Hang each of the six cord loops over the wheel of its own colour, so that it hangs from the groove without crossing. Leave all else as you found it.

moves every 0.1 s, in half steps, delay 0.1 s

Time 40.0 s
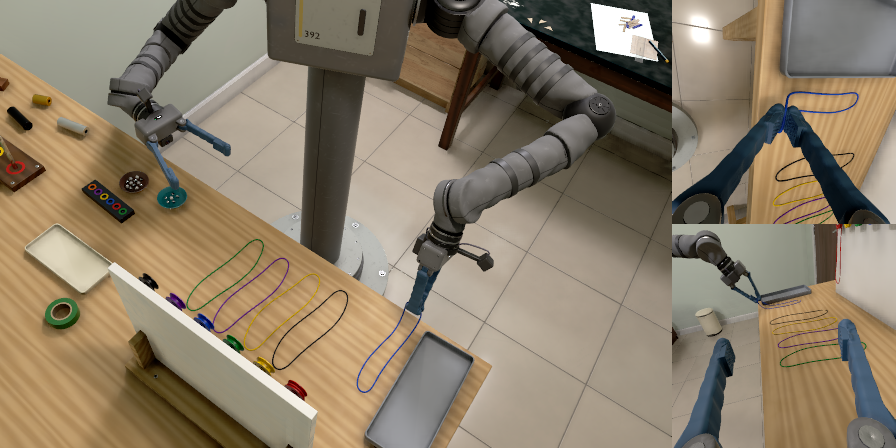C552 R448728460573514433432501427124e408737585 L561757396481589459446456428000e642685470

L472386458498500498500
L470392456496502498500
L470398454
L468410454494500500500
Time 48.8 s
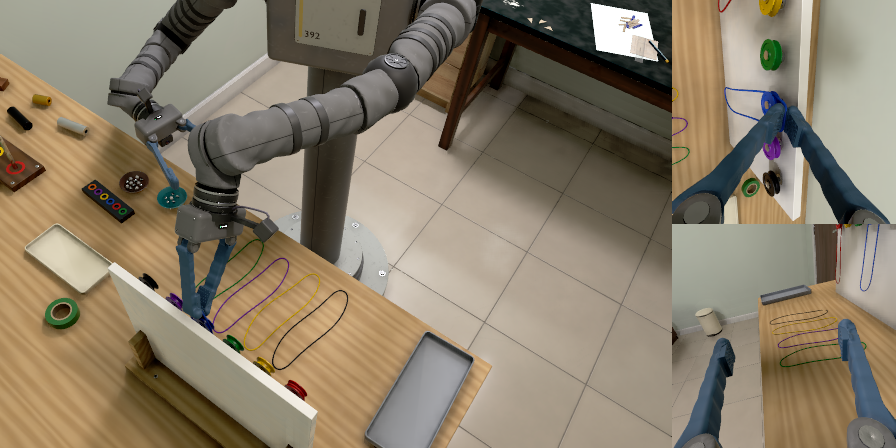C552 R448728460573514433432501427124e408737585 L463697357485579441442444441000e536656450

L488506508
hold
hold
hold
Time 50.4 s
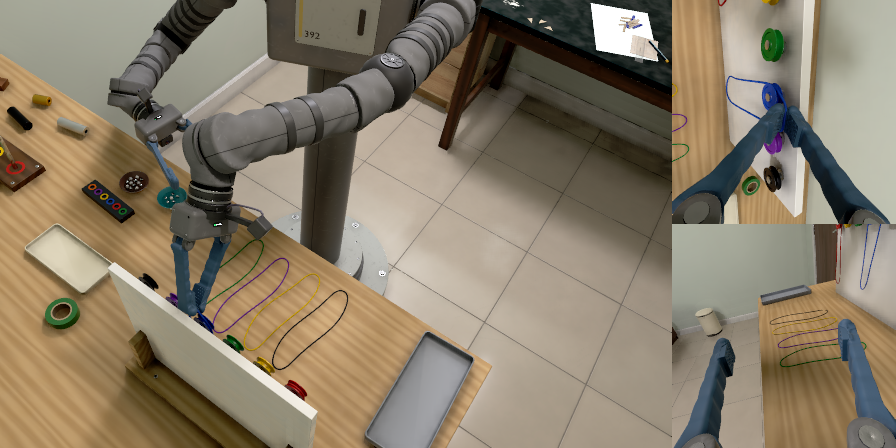C552 R448728460573514433432501427124e408737585 L461698358485579441442444441000e534657450

hold
hold
hold
hold
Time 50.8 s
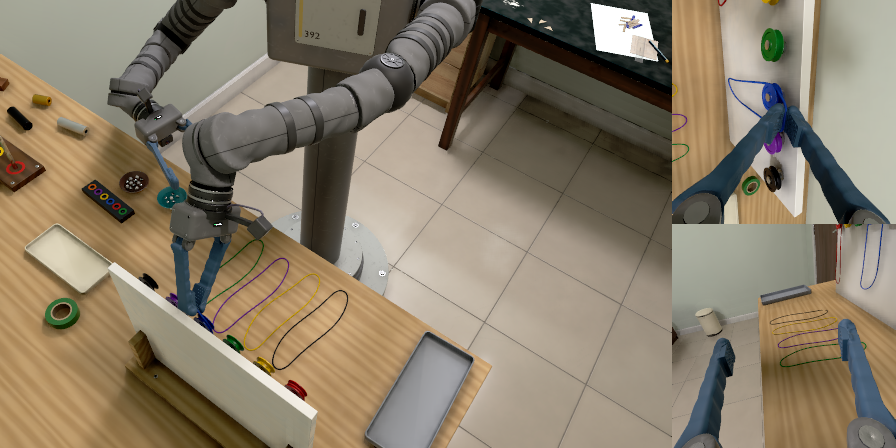C552 R448728460573514433432501427124e408737585 L461698358485579441442444441000e534657450

hold
hold
hold
hold
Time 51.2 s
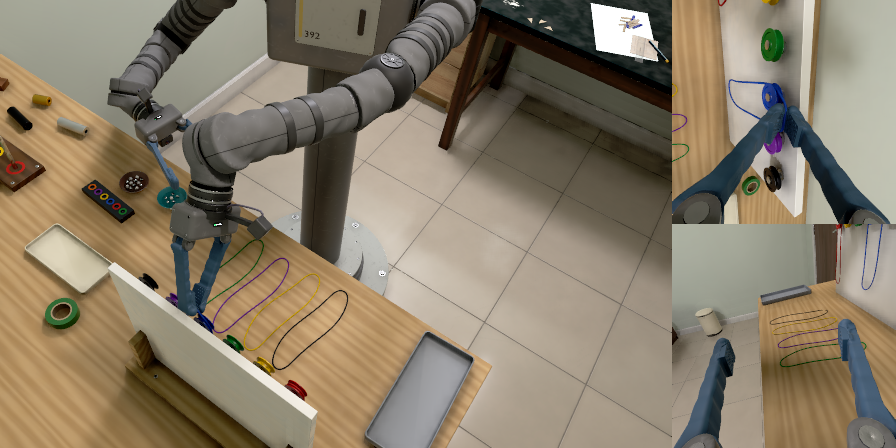C552 R448728460573514433432501427124e408737585 L461698358485579441442444441000e534657450

hold
hold
hold
hold
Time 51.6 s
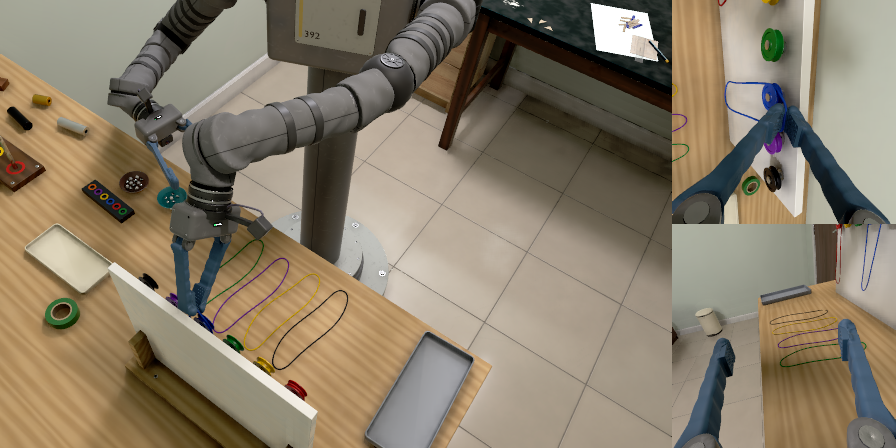C552 R448728460573514433432501427124e408737585 L461698358485579441442444441000e534657450

hold
hold
hold
hold
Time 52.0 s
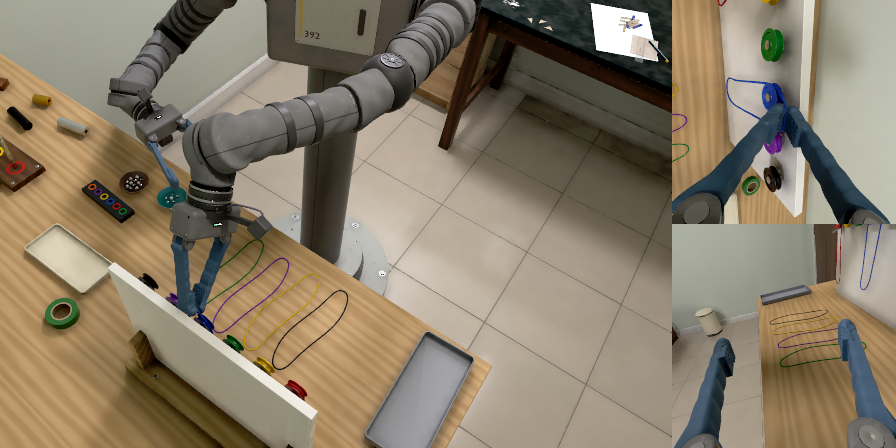C552 R448728460573514433432501427124e408737585 L461698358485579441442444441000e534657450

hold
hold
hold
hold
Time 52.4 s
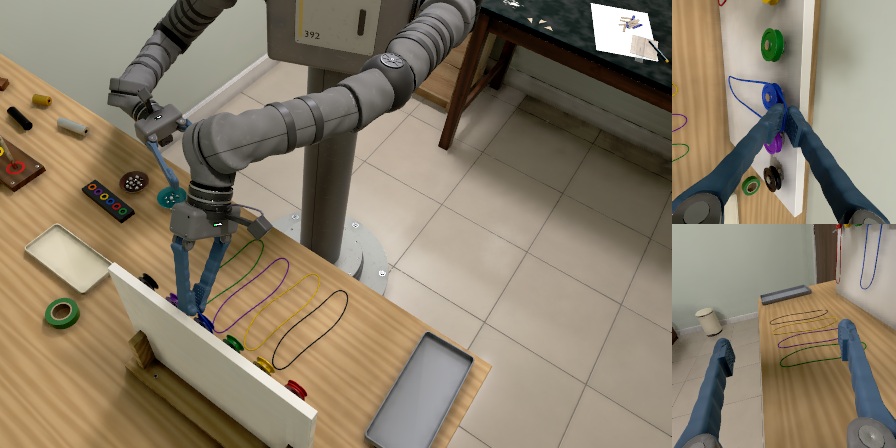C552 R448728460573514433432501427124e408737585 L461698358485579441442444441000e534657450

hold
hold
hold
hold
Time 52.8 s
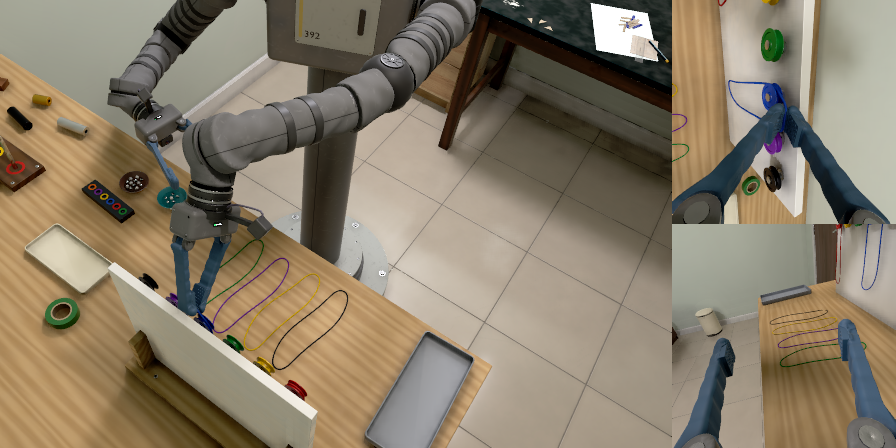C552 R448728460573514433432501427124e408737585 L461698358485579441442444441000e534657450

hold
L500500502500500500510
L502500504
hold
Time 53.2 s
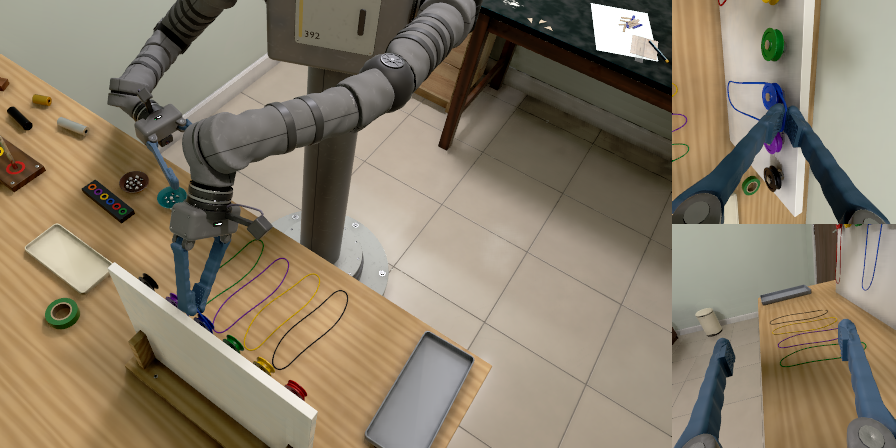C552 R448728460573514433432501427124e408737585 L461698359485579441442444441000e534657450

hold
hold
hold
hold
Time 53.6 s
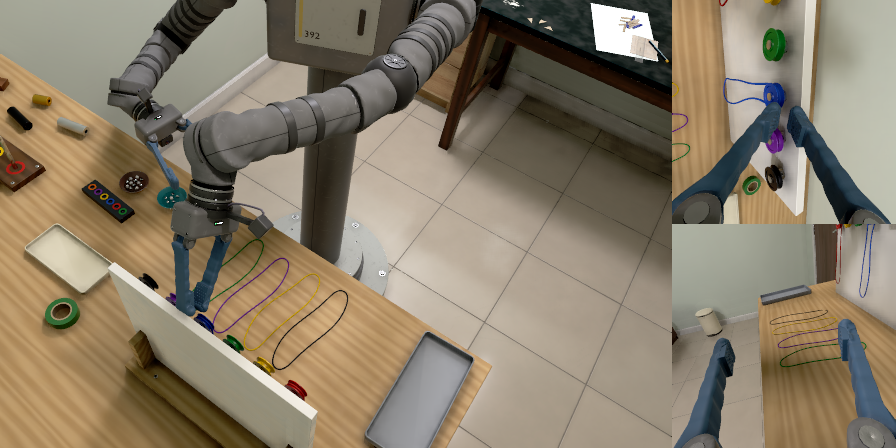C552 R448728460573514433432501427124e408737585 L461698359485579441442444441010e536657450

hold
hold
hold
hold
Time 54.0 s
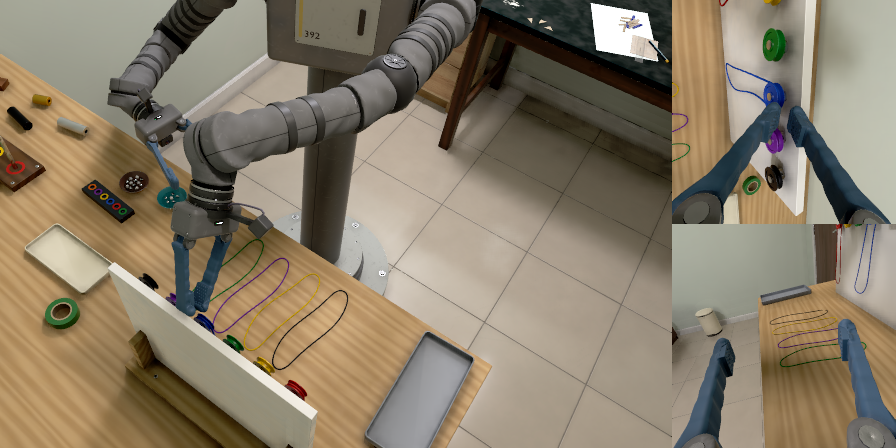C552 R448728460573514433432501427124e408737585 L461698359485579441442444441010e535657450

hold
hold
hold
hold
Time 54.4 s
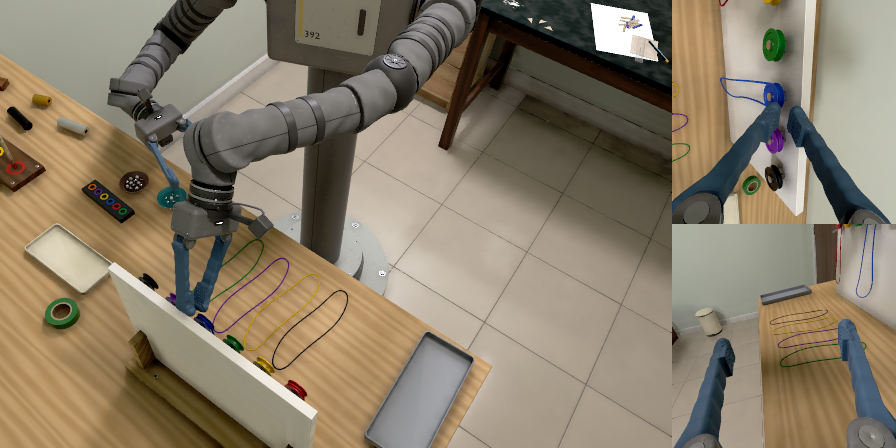C552 R448728460573514433432501427124e408737585 L461698359485579441442444441010e535657450

hold
hold
hold
hold
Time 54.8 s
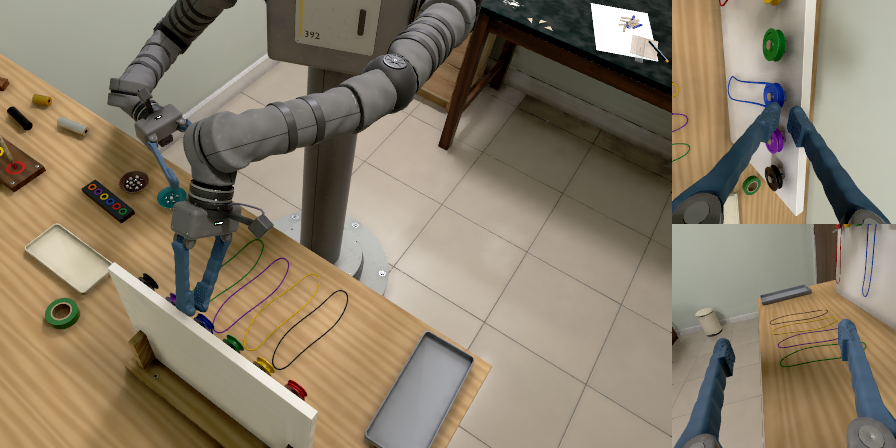C552 R448728460573514433432501427124e408737585 L461698359485579441442444441010e535657450

hold
hold
hold
hold
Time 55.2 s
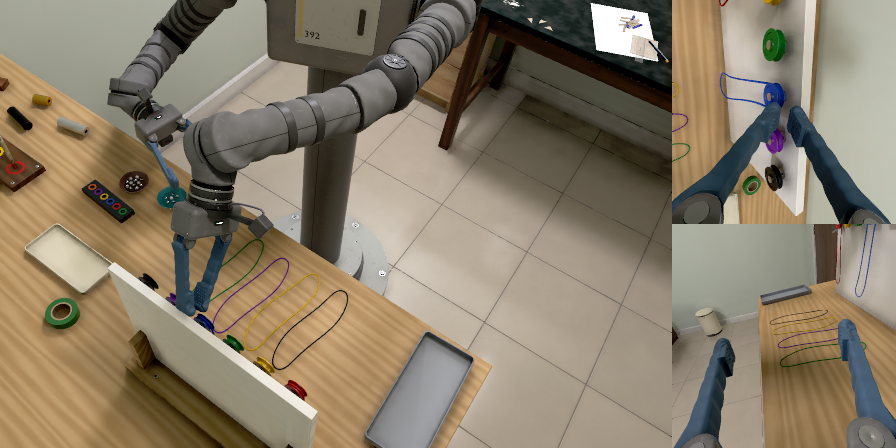C552 R448728460573514433432501427124e408737585 L461698359485579441442444441010e535657450

hold
hold
hold
hold
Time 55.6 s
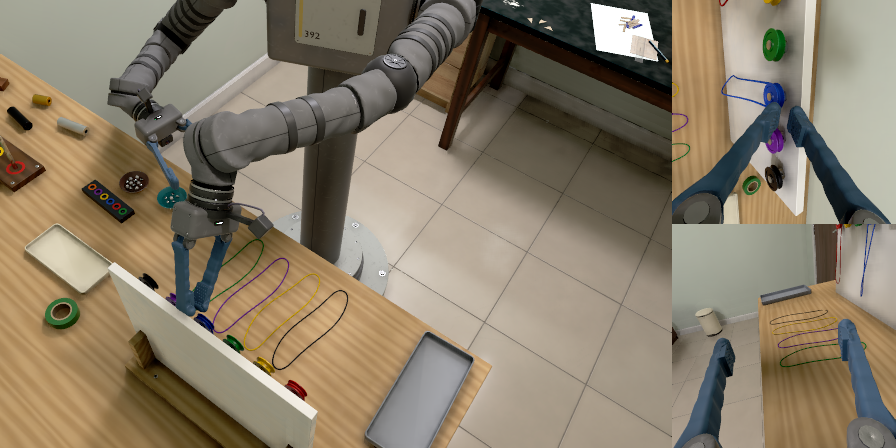C552 R448728460573514433432501427124e408737585 L461698359485579441442444441010e535657450

hold
hold
hold
hold
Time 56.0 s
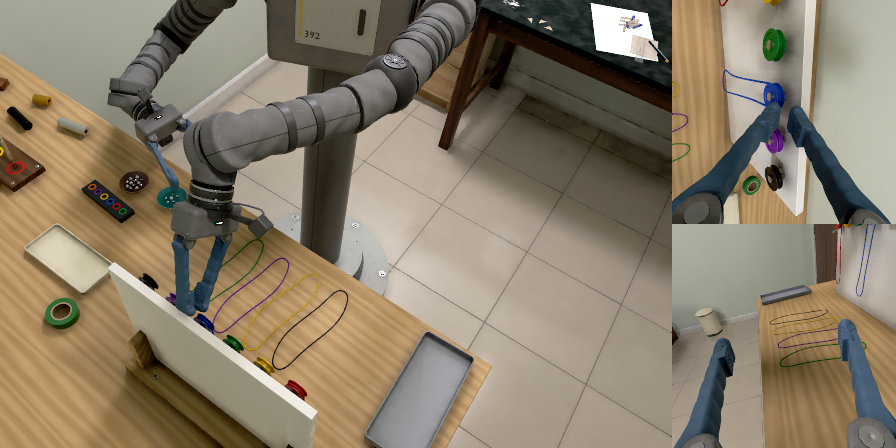C552 R448728460573514433432501427124e408737585 L461698359485579441442444441010e535657450

hold
hold
hold
hold
L516502522502500500500
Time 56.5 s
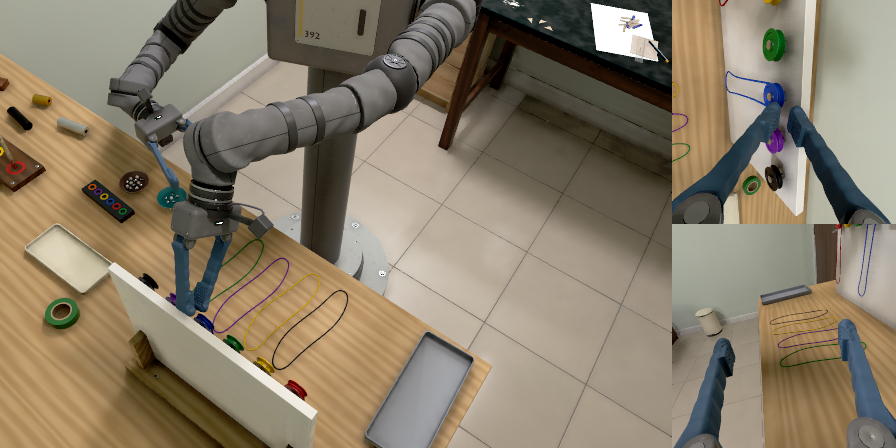C552 R448728460573514433432501427124e408737585 L461698359485579441442444441010e535657450

L534506546504500500526
L558520570508498500500
L572536584512498498500e622508462
L578552590516498498500
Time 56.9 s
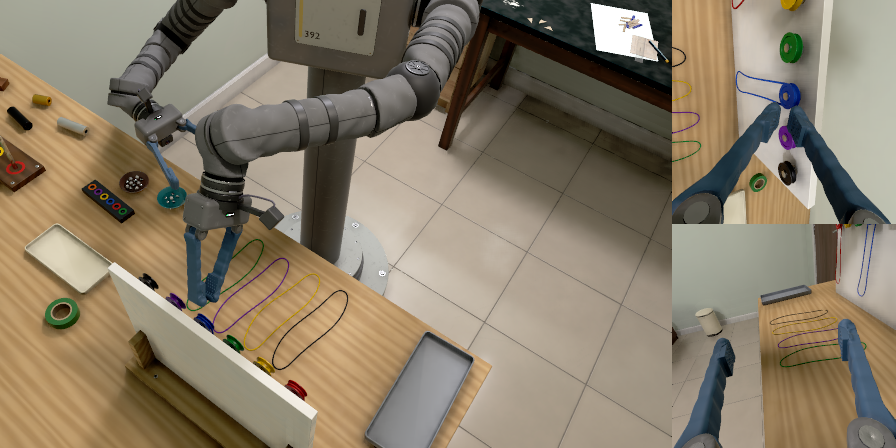C552 R448728460573514433432501427124e408737585 L466699365485580442442445440010e548656445

L578564588518498498500
L576574582518498498500
L574580578518498498500
L572586574518498498500
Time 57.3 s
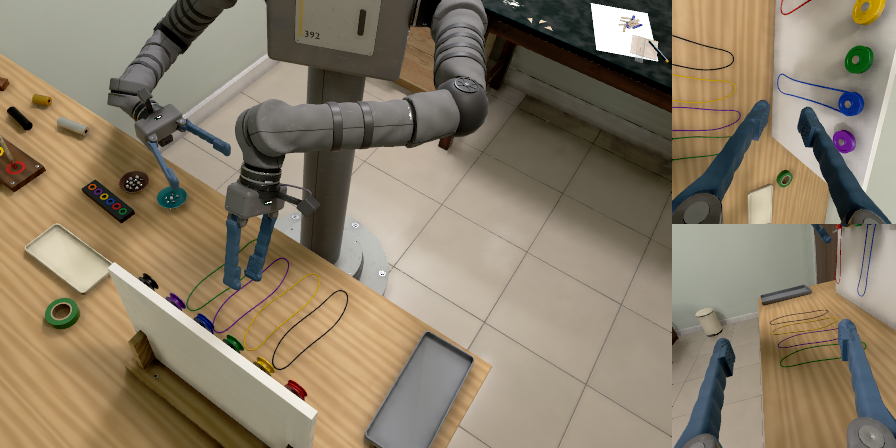C552 R448728460573514433432501427124e408737585 L480709381486584448442451435036e568660440

L570590570518496498500
L568594568518496498500
L568596564518498498500e564554506
L564600562516498498500e560558508
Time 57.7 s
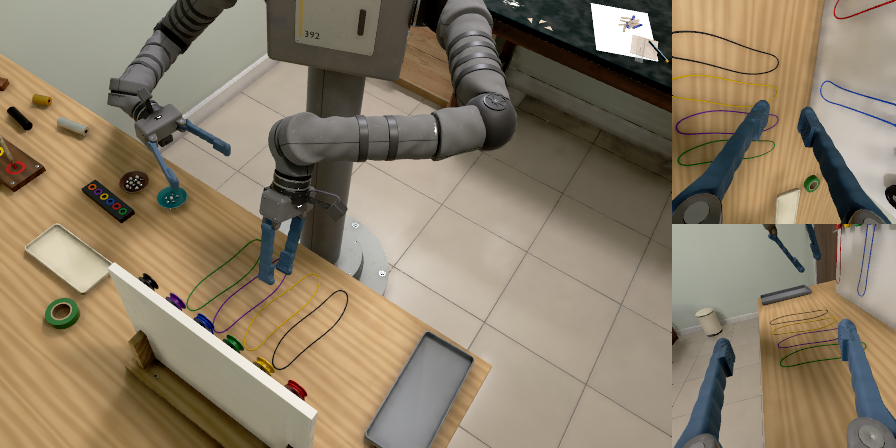C552 R448728460573514433432501427124e408737585 L492725393488589456443458430036e582667440

L562602558516498498500e556560512
L556606552516498498500e548560514
L552606546516498498500
L538594534514498498500
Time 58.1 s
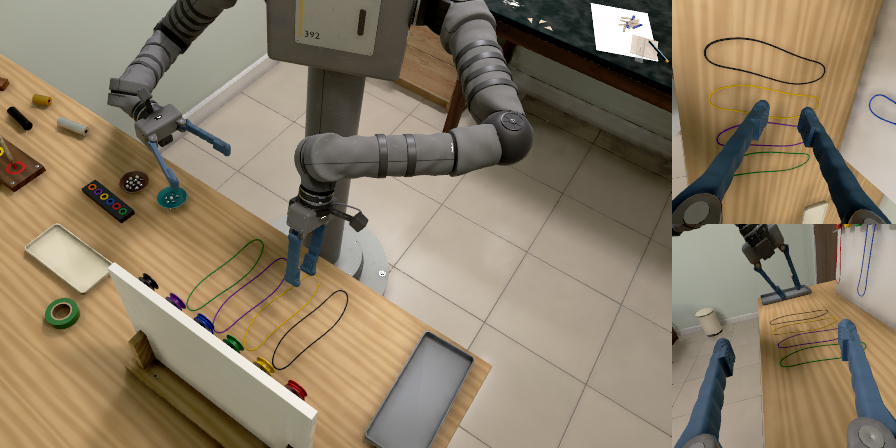C552 R448728460573514433432501427124e408737585 L503743404489593465443465426036e592677442

L524572522510498498500
L510542512
L504520504
hold
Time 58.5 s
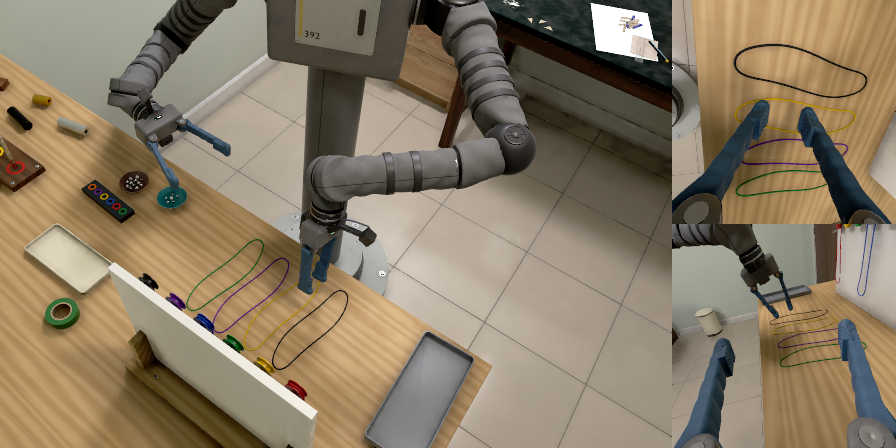C552 R448728460573514433432501427124e408737585 L509757408490595471444471423036e596685444

hold
hold
L488516508
L476534514
